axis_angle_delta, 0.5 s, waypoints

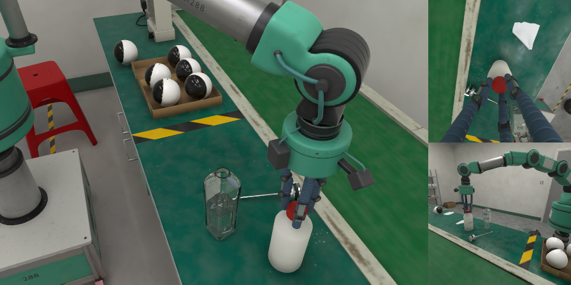R 788 675 167, 0 1 -100, 85 -52 -1, 35. Camera 1111 380 689, -70 28 -66, 36 93 1

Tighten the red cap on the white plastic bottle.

position: 0.1 -0.1 -0.1; rotation: -0.67 -0.25 0.70 1.0; gripper: 4.9
